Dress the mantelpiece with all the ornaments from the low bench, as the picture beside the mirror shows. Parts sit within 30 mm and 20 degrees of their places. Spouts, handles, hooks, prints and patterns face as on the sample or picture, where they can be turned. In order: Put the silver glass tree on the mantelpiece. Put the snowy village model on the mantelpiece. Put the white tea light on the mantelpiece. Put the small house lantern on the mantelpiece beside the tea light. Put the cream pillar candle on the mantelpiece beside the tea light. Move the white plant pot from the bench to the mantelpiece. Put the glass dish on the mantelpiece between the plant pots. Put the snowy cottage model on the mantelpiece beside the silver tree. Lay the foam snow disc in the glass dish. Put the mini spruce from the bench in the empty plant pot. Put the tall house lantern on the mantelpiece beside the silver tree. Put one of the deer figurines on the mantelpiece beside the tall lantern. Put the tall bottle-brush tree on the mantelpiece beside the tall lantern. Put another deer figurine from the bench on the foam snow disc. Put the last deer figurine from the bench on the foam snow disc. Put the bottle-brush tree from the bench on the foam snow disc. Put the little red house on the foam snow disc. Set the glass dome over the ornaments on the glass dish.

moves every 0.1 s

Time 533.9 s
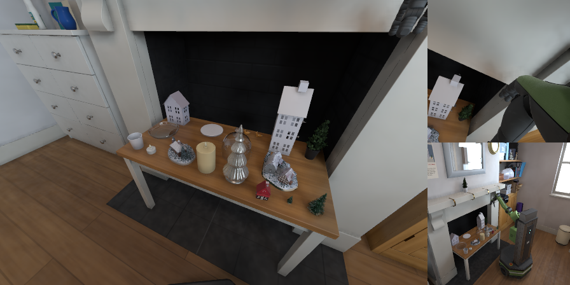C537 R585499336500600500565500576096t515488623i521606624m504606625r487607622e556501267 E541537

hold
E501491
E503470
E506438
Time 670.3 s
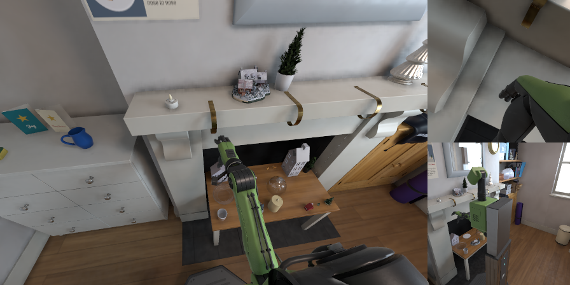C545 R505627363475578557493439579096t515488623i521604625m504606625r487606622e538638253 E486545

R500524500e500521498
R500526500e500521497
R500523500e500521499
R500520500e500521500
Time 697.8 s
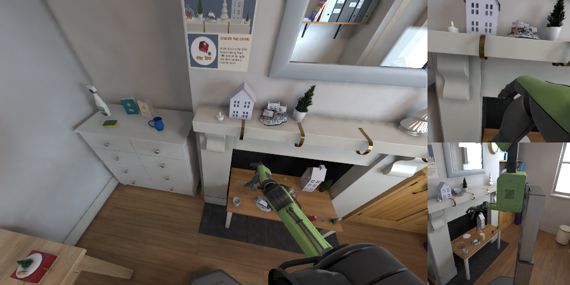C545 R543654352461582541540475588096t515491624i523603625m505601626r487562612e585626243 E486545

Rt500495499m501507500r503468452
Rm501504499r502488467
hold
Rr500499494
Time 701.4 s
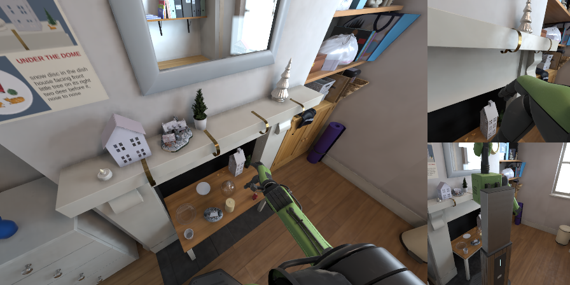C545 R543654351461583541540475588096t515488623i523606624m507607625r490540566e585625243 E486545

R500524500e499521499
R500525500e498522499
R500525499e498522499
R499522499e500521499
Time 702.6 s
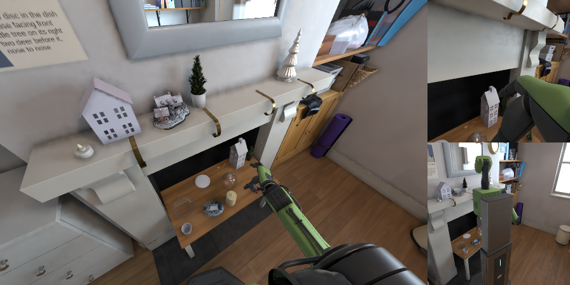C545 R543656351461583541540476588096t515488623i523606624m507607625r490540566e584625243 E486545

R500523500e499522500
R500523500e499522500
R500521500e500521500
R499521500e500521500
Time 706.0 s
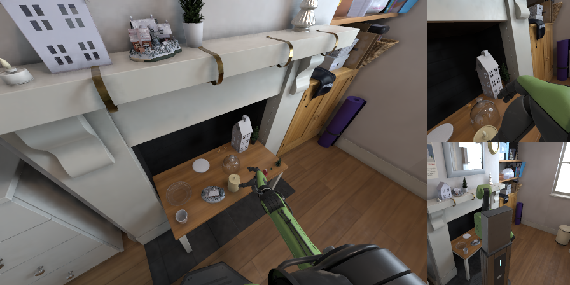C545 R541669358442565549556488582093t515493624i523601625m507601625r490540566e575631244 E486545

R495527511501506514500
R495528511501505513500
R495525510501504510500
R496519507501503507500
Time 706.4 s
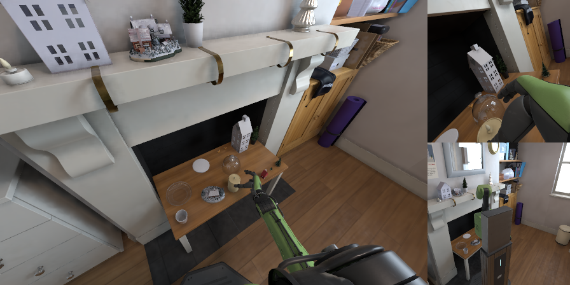C545 R538681363435552555564498577093t515493624i523601625m507601625r490540566e566634249 E486545

R498510504
hold
hold
hold
hold
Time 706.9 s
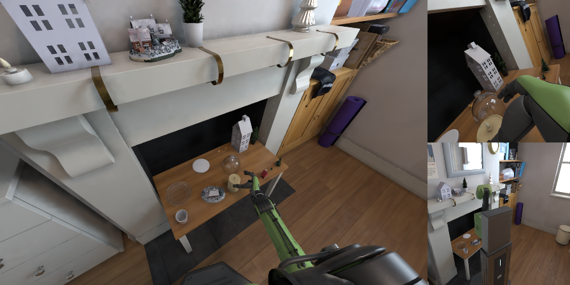C545 R537683364434550556565500576093t515493624i523601625m507601625r490540566e564635250 E486545

hold
R500501501
hold
hold
hold
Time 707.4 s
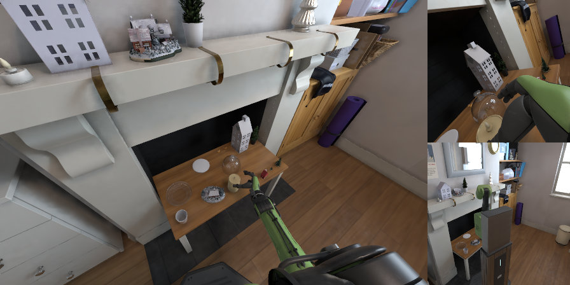C545 R537683364434550556565500576093t515493624i523601625m507601625r490540566e564635251 E486545

R496510502
R492520505
R490524507
R491522508
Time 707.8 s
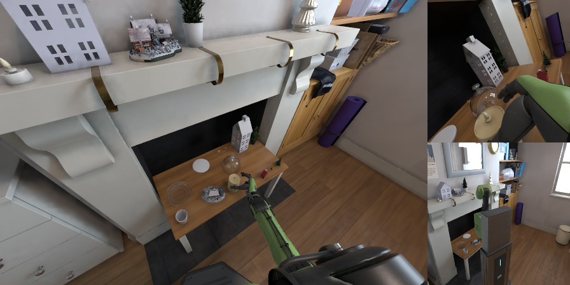C545 R534691366434550556565500576093t515493624i523601625m507601625r490540566e559636255 E486545

R493518506
R495513504499500500500
R496510503
R497507503
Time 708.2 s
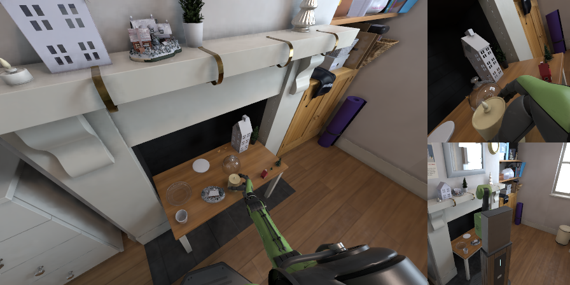C545 R532697368434550556565500576093t515493624i523601625m507601625r490540566e554636261 E486545

R498504501
hold
hold
Rt500504500i500496500m500495500
Rt500505500i500495500m500494500
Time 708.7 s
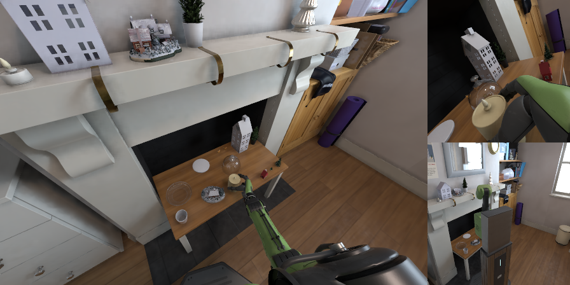C545 R531698368434550556565500576090t515494624i523599625m507600625r490540566e553636262 E486545

Rt500505500i500495500m500494500
Rt500504500i500495500m500494500
Rt500505500i500495500m500494500
Ri500495500m500495500
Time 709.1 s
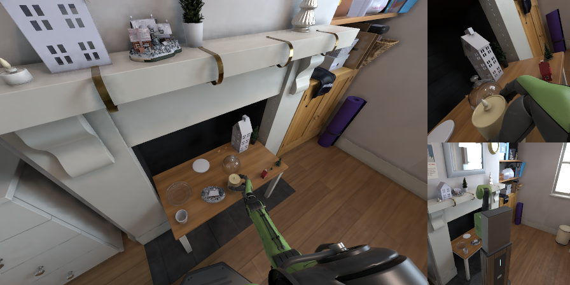C545 R532698368434550556565500576076t515500625i523592625m506591625r490540566e553636262 E486545

Rt500504500i500495500m500495500
Rt500504500i500495500m500495500
Rt500504500i500495500m500495500
Rt500504500i500495500m500495500
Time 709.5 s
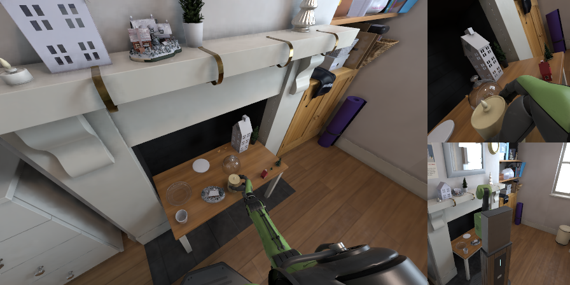C545 R532698368434550556565500576066t515505624i523586625m506586625r490540566e554636262 E486545

Rt500499500i501500500m500500501
Rt500511500i500496500m500496500r500500499
Rt501523499i499491500m500491499r500500497
Rt502531496i499486499m500486497
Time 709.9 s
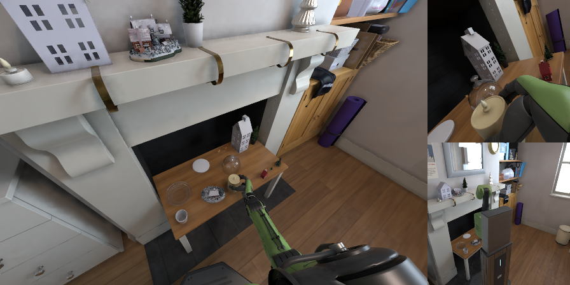C545 R532698368434550556565500576063t515507625i524585625m506585626r490540565e554636262 E486545

Ri499485499r500500497
Rt502529495i499484498m499484496r500500497
Rt502529496r500500497
Rr500500497
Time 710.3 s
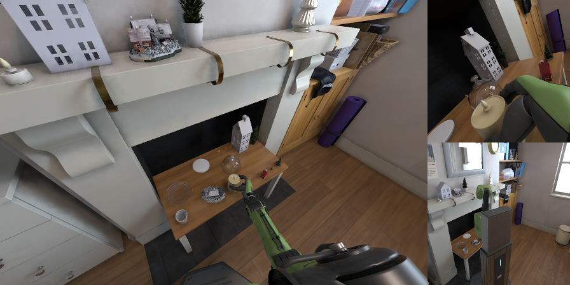C545 R532698368434550556565500576061t515508624i524584625m506584625r490540561e554636262 E486545

hold
Rr500501497
R500497500
R500494500
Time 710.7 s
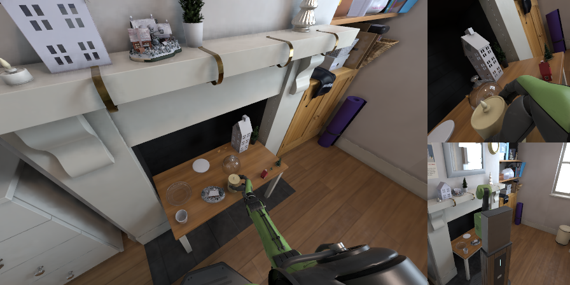C545 R532697368434550556565500576061t515507625i523584625m506583625r490541558e554636261 E486545

R500491500r500501498
R500489500
R500486500
R500485499r500502499
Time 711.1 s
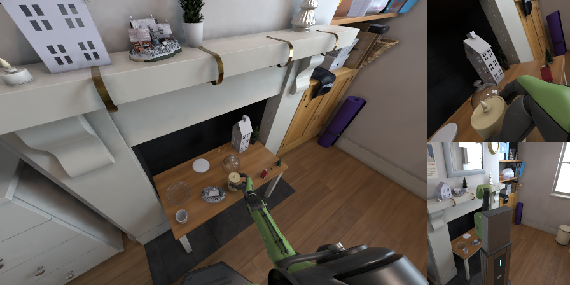C545 R532692368434550556565500576061t515507625i523584625m506583625r490542556e556636259 E486545

R500490500
hold
hold
R499499500
R499495499e500496499
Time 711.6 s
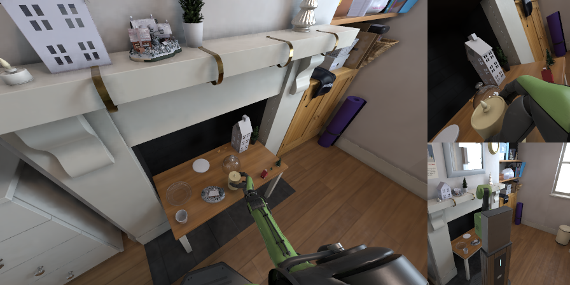C545 R531690368434550556565500576061t515507625i523584625m506583625r490544555e556636257 E486545

R500488499e500488499
R500480500e501481499
R500474500e502479498
R500475500e502479498
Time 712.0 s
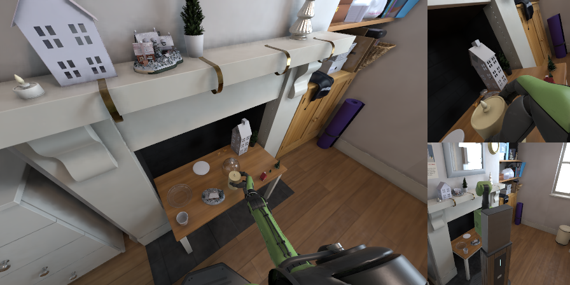C545 R532689368434550556565500576061t515507625i523584625m506583625r490544555e557637257 E486545

R500478500e501480499
R500480500e500480500
R500479500e500480500
R500482500e499480501
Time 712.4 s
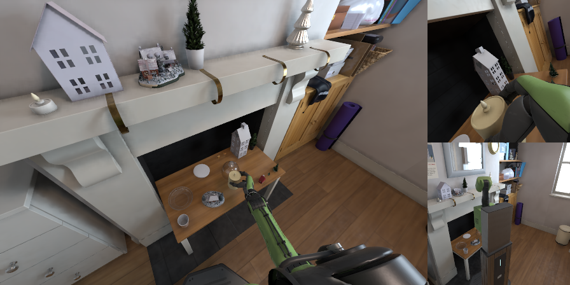C545 R532688368434550556565500576061t515507625i523584625m506583625r490544555e557637256 E486545

R500488499e497481503
hold
hold
hold
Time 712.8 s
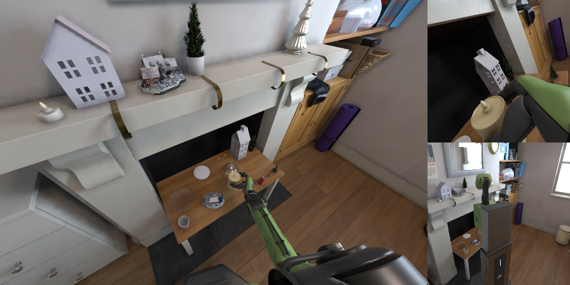C545 R532691368434550556565500576061t515507625i523584625m506583625r490544555e556636257 E486545

hold
R500499500
B499500502
B496500509
B490500520
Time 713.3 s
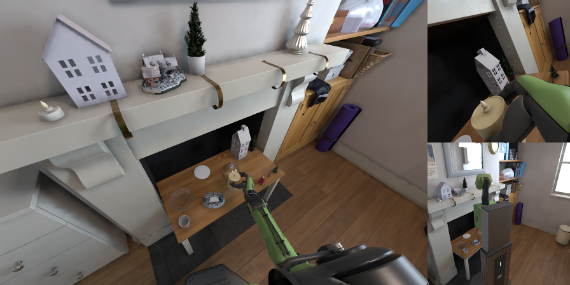C545 R532691368434550556565500576061t515507625i523584625m506583625r490544555e556636257 E486545

R499499499 B484500532
R499498499 B478499543
B473499553
R499499500 B469498560
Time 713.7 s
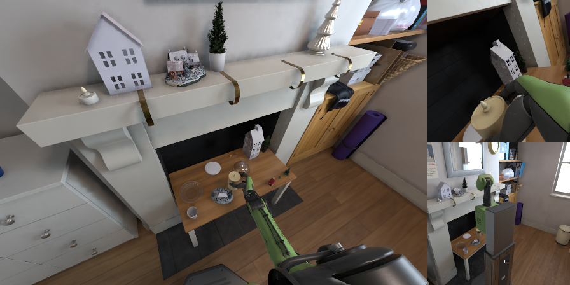C545 R531690368434550556565500576061t515507625i523584625m506583625r490544555e556636257 E486545

B466498567
R499499500 B464498572
B462497575
B461497577
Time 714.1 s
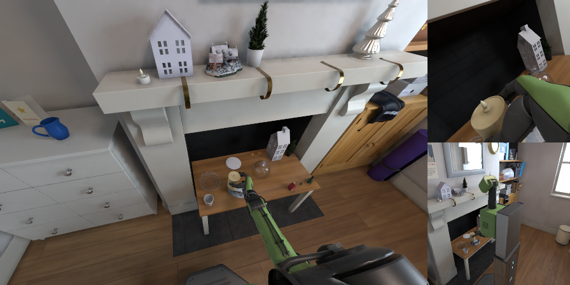C545 R531690368434550556565500576061t515507625i523584625m506583625r490544555e556636257 E486545

B461497575
B463497572
B465498568
B468498561
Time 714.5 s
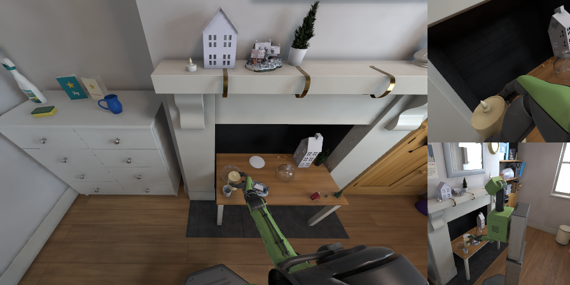C545 R531690368434550556565500576061t515507625i523584625m506583625r490544555e556636258 E486545

B472498554
B477499546
R500500500 B482499535
R501500500 B488499525
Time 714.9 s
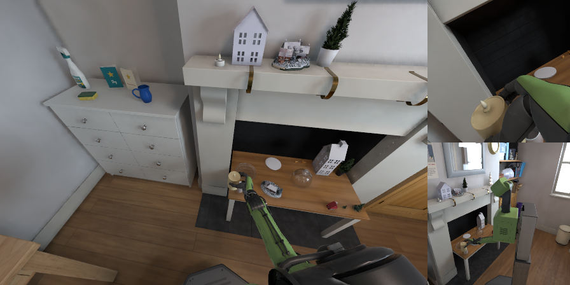C545 R531690369434550556565500576061t515507625i523584625m506583625r490544555e556636258 E486545

Rm500486498 B493499514
R501500500
hold
hold
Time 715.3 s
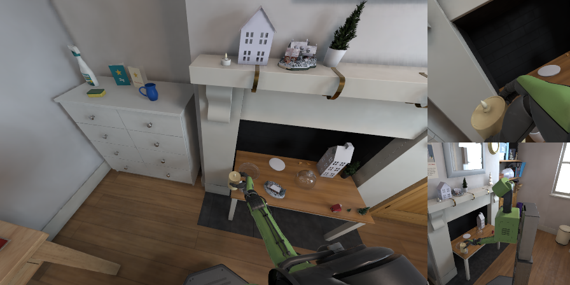C545 R532690368434550556565500576061t515507625i523584625m506584625r490544555e556636257 E486545

hold
hold
R496488501 B500500500
R493476503
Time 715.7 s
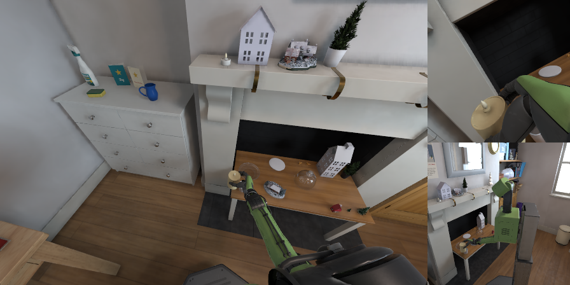C545 R530687369434550556565500576061t515507625i523584625m506584625r490544555e556636257 E486545

R490464503500500501500
R487455501
R485450500500500501500
R485450500500500501500
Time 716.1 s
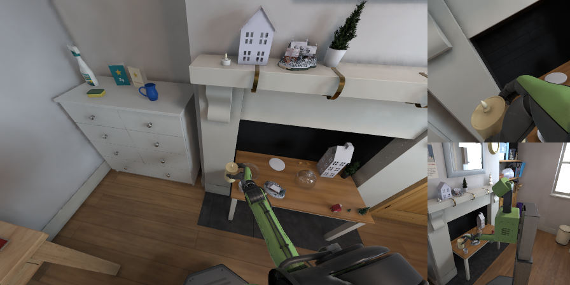C545 R525667370433550555565502576061t515507625i523584625m506584625r490544555e558636253 E486545

R485450501
R484450501500500501500
R484449501
R484449501500500501500
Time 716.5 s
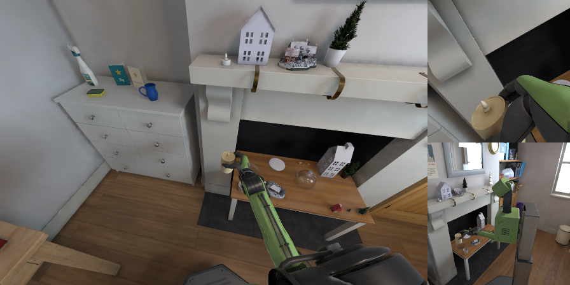C545 R519645370433549555565503576061t515507625i523584625m506584625r490544555e557636254 E486545

R485449502
R485450502500500501500
R485450501500500502500
R485450501
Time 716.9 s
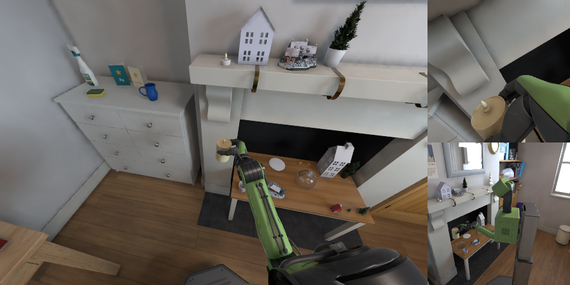C545 R512623371432548556565504576061t515507625i523584625m506584625r490544555e551636262 E486545

R486449502500500501500
R486449502499499502500
R486450502
R486449502500498502500
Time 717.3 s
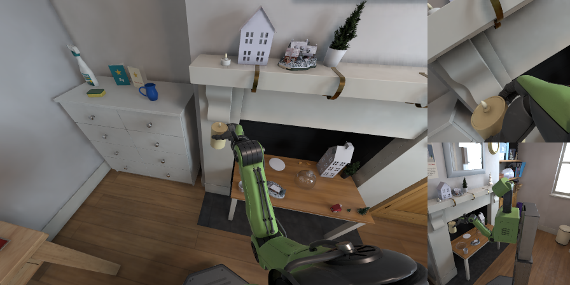C545 R507601372431547555564506576061t515507625i523584625m506584625r490544555e541633276 E486545

R486449503500498502500
R486449503499498502500
R487450503499498502500
R488449503500498502500
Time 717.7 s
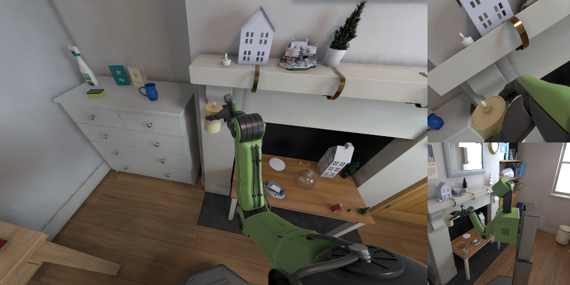C545 R501579373428546552562509578061t515507625i523584625m506584625r490544555e531623293 E486545

R488449504500497501500t504530496i498485499m500485497
R488449506500497501500
R488449507499498501500
R489449508499498501500
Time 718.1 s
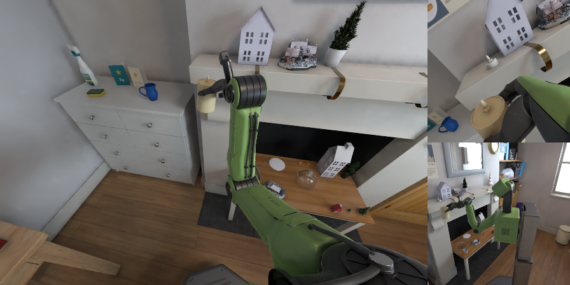C545 R496556375425545549559511580061t516507625i523584625m506583625r490544555e523606309 E486545

R490449509500498501500
R491450511t501530496m500486497
R492452516
R494454522
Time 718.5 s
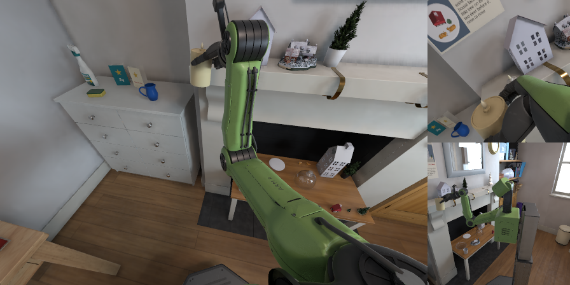C545 R492535382424545548558511581061t515507625i523584625m506583625r490544555e518586321 E486545

R497458529501501498500
R500464536502501497500
R504476543503502497500
R507487548503502497500
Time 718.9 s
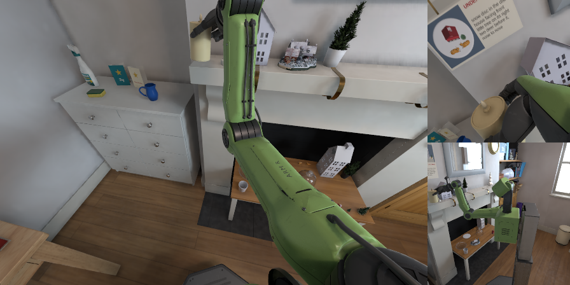C545 R492522398427547550559507580061t515507625i523584625m506583625r490544555e519568327 E486545

R509495550502502497500
R509498549502502497500
R510502543502502497500
R510506536502501497500
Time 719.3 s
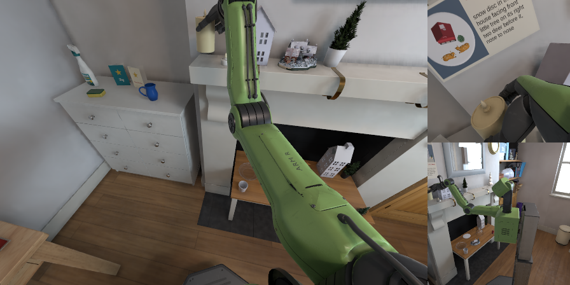C545 R495521418431550552561502579061t515507625i523584625m506583625r490544555e522557329 E486545

R508514524502501498500
R506520512
R503519505
R501512501
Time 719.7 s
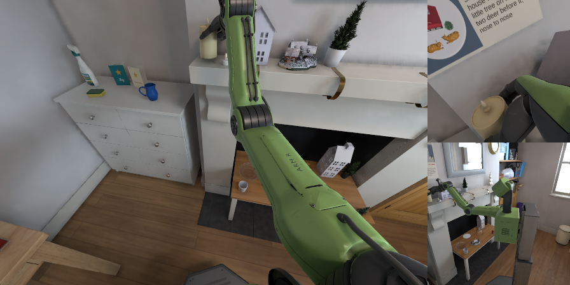C545 R496528423432550554562500578061t515507625i523584625m506583625r490544555e524560329 E486545

R501509499500500500500
R501507499
hold
R500501500
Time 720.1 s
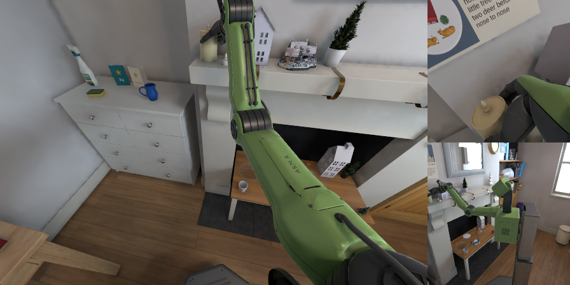C545 R497531423432550554562500578061t515507625i523584625m506583625r490544555e524562329 E486545

Rt501530496i500485499
hold
Rt500523498i499489500m500489498
Rt500508500i499496500m500496500
Rt500499500i499501500m500501500
Rt500498500i500502500m500502500
